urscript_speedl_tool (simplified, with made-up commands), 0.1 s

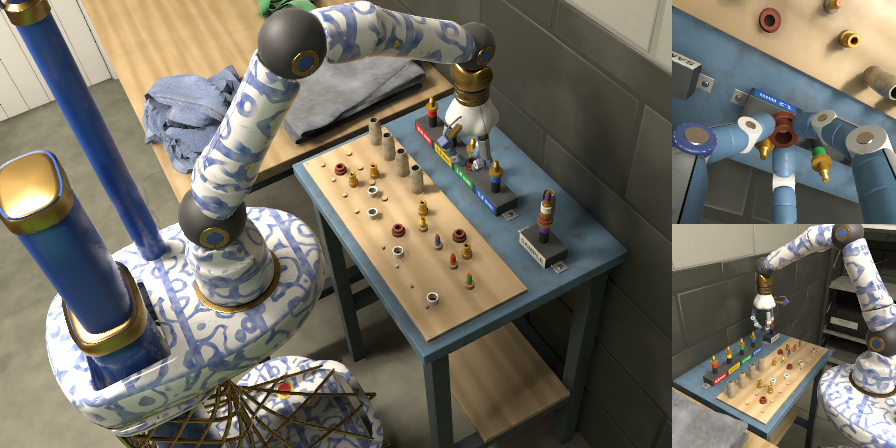R 115 961 994, -1 100 0, -39 -1 92, 17, tips 0 -16 146, 14 8 147, -15 8 146. Base. Camera 1101, -11 74 67, 99 14 0

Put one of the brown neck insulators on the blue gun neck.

speedl(in_tool([-0.174, 0.041, -0.007, -0.04, -0.04, 0.34]), a=5)
rq_move(251)
set_thumb([0.000, 0.000, 0.000])
set_index([0.000, 0.000, 0.000])
set_middle([0.000, 0.000, 0.000])
set_base([0.000, 0.000, 0.00])
